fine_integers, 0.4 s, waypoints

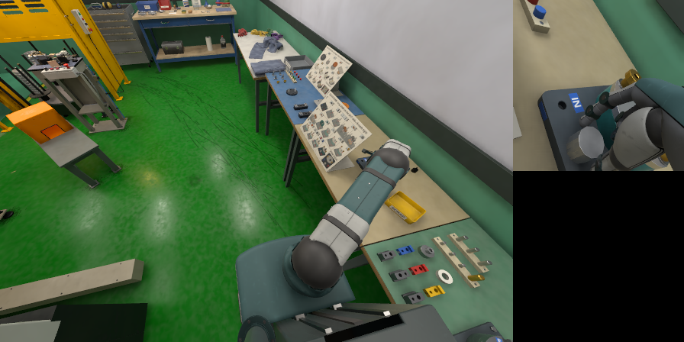R 491 -619 48, 0 1 -100, 55 -84 -1, 13, tips -5 27 125, 34 65 126, 7 45 70. Base. Camera 13 158 818, 59 -12 -80, -20 -98 0
49077,-61930,4827,-30011,-8975,-34,1265,-478,2713,12463,3386,6492,12564,667,4464,6964,0,0,0

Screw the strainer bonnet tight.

49071,-61932,4822,-30012,-8974,-34,0,748,3765,12452,2636,5203,12288,665,4465,6903,4,0,0
